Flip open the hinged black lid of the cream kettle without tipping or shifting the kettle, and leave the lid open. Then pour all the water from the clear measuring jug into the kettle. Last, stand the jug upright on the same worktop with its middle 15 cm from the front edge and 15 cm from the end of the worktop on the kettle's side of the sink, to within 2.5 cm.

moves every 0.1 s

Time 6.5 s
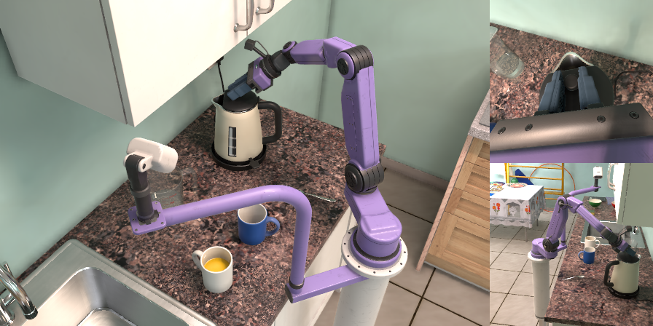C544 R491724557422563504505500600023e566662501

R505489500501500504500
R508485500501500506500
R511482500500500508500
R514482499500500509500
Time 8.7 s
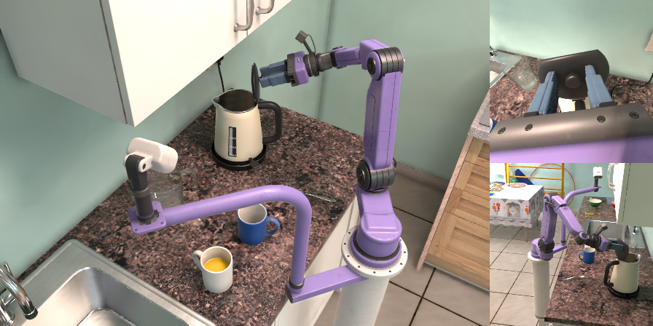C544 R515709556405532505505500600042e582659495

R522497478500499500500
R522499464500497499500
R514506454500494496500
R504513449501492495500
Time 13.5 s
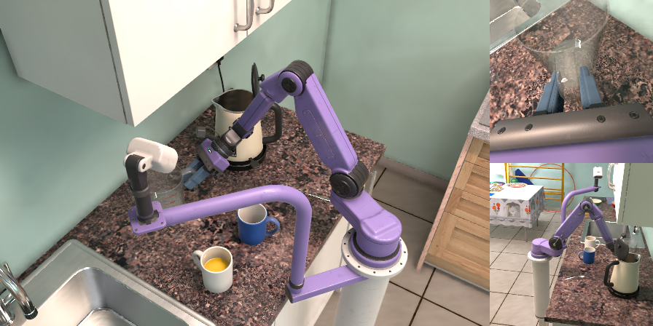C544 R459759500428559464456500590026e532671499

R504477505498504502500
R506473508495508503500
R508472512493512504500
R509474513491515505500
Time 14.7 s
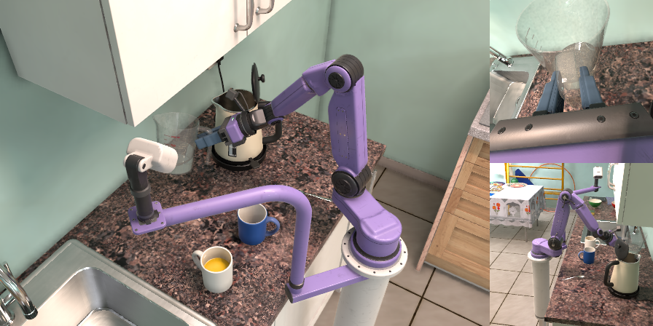C544 R470733515410544503519532593026e557659486

R509482511491515505500
R508482511492515505500
R508482511492516505500
R508482510492516505500
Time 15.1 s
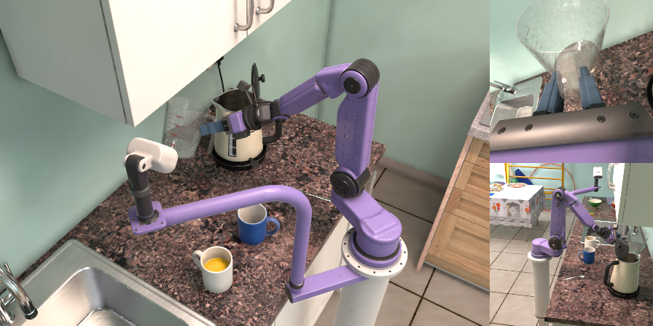C544 R474726520411542520539545580026e564658479

R509483510492516504500
R510483510492515504500
R510485510492514505500
R510487510493513505500
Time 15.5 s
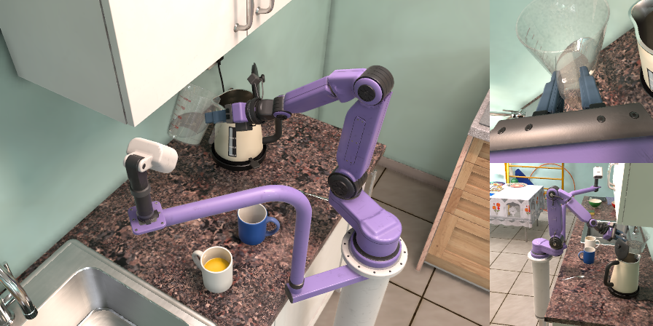C544 R478720524417542535555556562026e571658472

R508490508496509503500
R505493505498505503500
R503496502500503503500
R501497501501501502500
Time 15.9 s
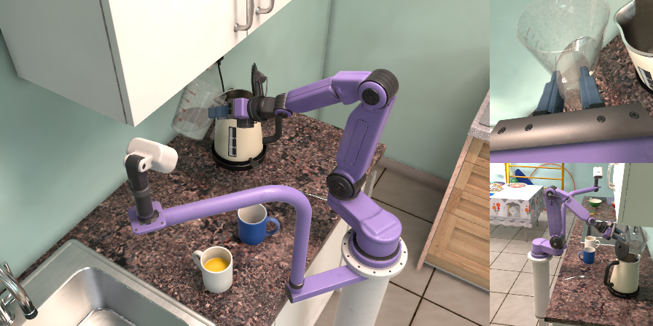C544 R481719526419543541559559555026e572658469

hold
hold
hold
hold
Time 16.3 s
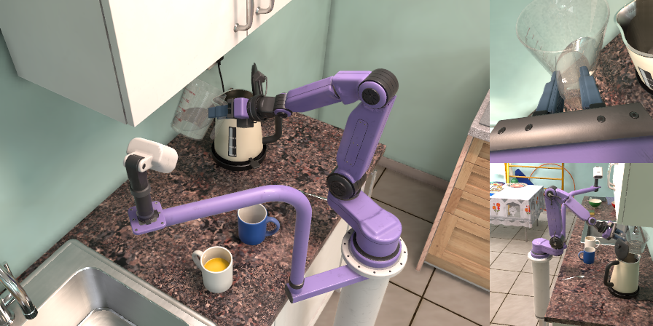C544 R480719526419543540559559556026e572658470

R501497500502500502500
R500496500
R500496500501500502500
hold
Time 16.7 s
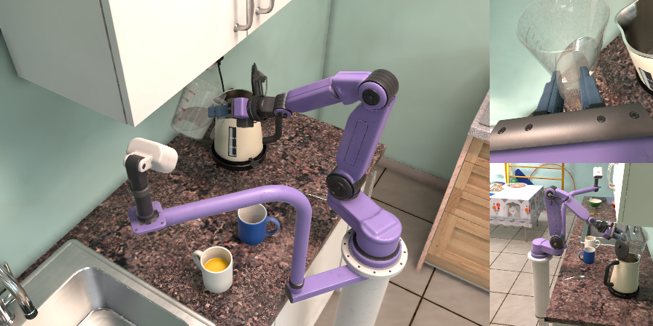C544 R480718526419542541559559556026e572658469

hold
hold
R501496501499500505500
R503494503496500509500
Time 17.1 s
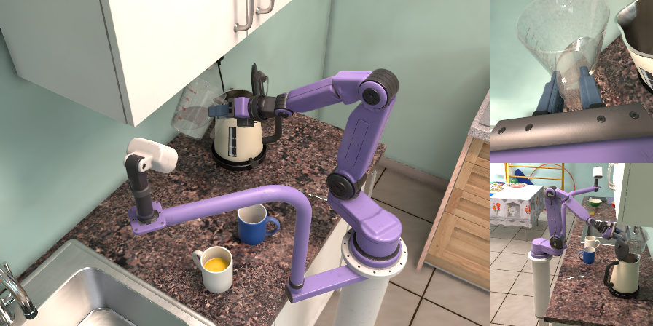C544 R481718527417540540556562554026e573658470

R506494505493500512500
R509495506492500513500
R509495507492500513500
R509495507492500513500
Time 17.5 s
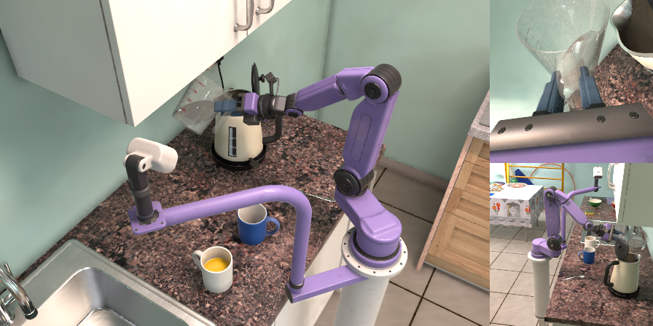C544 R484716529411530534544578545026e575658474

R507495506493501512500
R506496505495501510500
R504496503496500508500
R502496502497500506500
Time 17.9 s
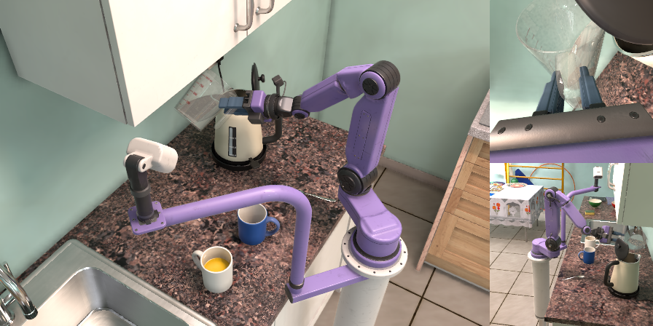C544 R486716531408523533535586537026e575657477

R500496500498500506500
R501497500498500506500
R501497501498500506500
R501497501498500506500
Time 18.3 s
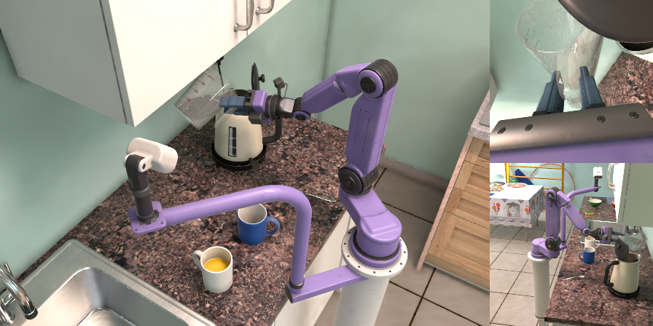C544 R487715531407519532529590533026e574657478

R501498501498500505500
R501498501498500505500
R501497500498500506500
R501497501498500506500
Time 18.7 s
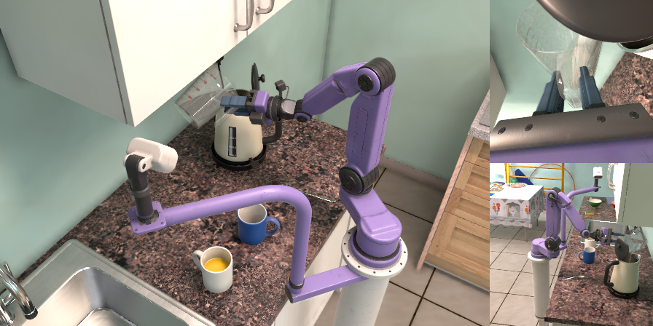C544 R487715532406515531524593529026e573657480

R501497501498500506500
R501496501498500505500
R501496501498500505500
R501496501498500506500
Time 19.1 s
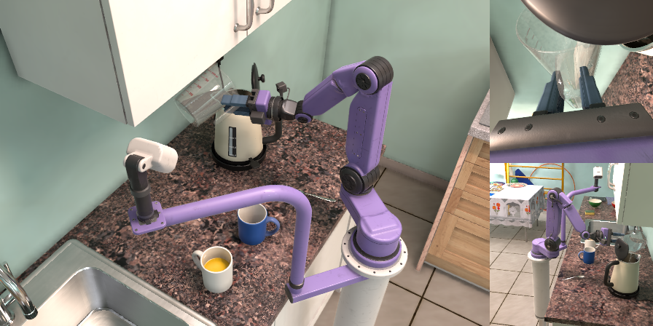C544 R487714532405511530518595525026e572658482

R502497501498500506500
R502497501498500505500
R501497501498500505500
R501497500498500506500
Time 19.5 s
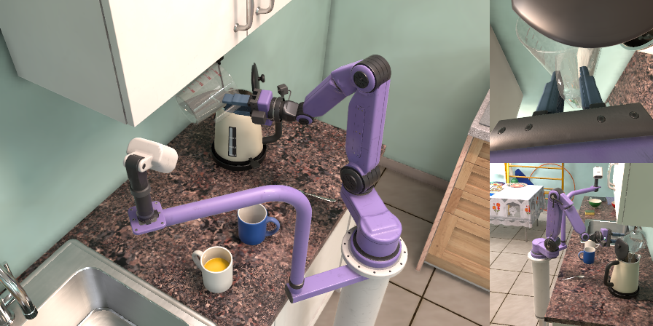C544 R488714533405506530513597520026e571658483

R501497501498500506500
R501497501498500505500
R501497501498500505500
R502497501498500505500
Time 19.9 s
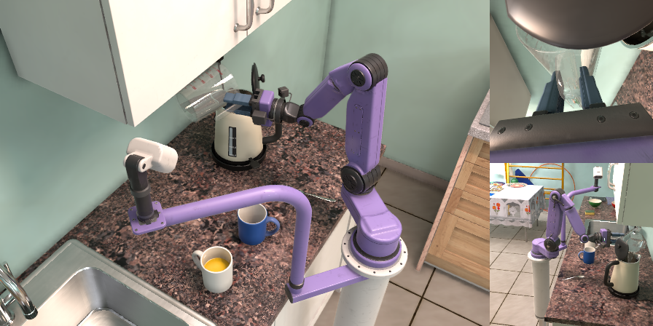C544 R489713533405502530507598516026e570658485

R502497502498500505500
R501497501498500505500e501501507
R501498501498500505500
R501498500498499505500
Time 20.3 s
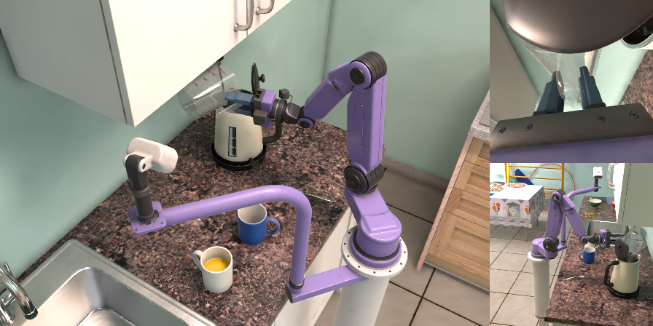C544 R489713533405497530501599512026e570658488

R501498500497500506500
R501497501497500506500
R501496501497500506500
R501495501496500507500
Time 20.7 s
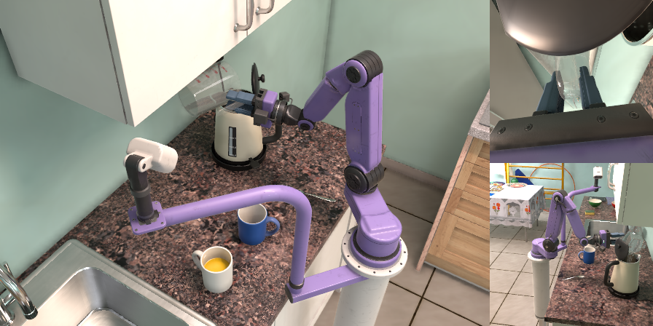C544 R490712534405492530493600506026e568659490

R501496501496500508500e500502507
R501496501496500507500e500502507
R502496501496500507500
R501496501497499506500
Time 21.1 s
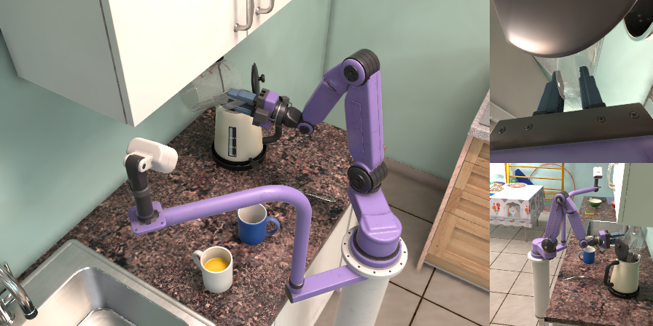C544 R490710534406485531484599499026e567660493

R501498501498500504500
hold
hold
hold
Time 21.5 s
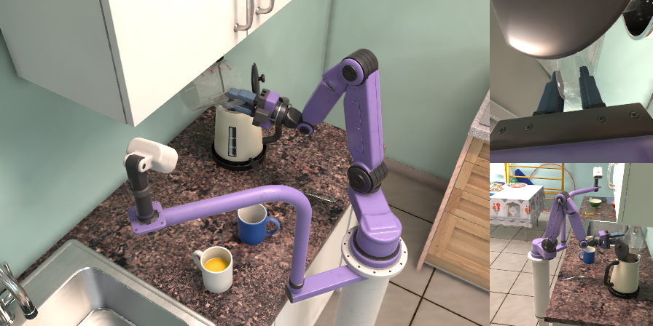C544 R491710534406484531482598498026e566660493

hold
hold
hold
hold
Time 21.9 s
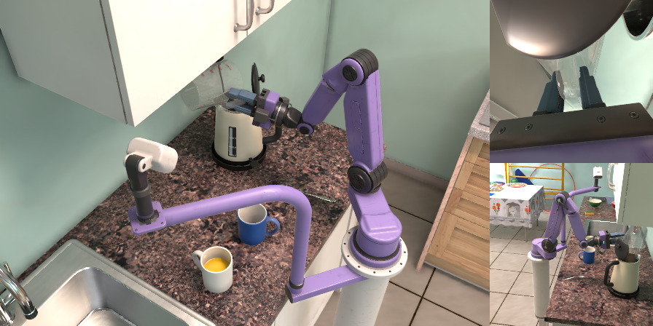C544 R491710534406484531482598498026e567660493

hold
hold
hold
hold
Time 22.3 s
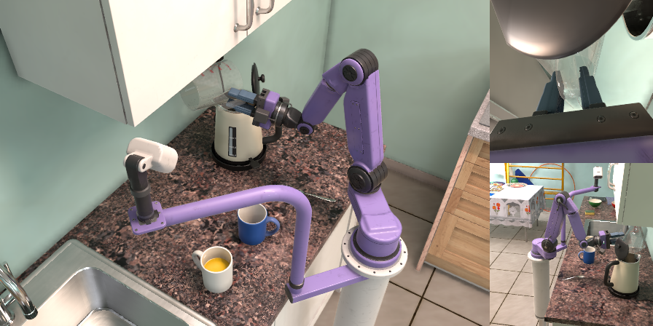C544 R491710534406484531482598498026e567660493

hold
hold
hold
hold
